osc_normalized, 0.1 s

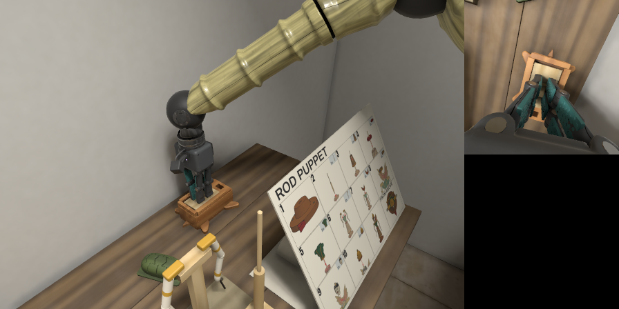R 868 -92 71, -6 1 -100, 99 -14 -6, 11. Camera 454 333 587, 48 -67 -57, -83 -56 -4

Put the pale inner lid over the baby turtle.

[-0.002, 0.000, -0.016, -0.003, -0.027, 0.001, 1.00]
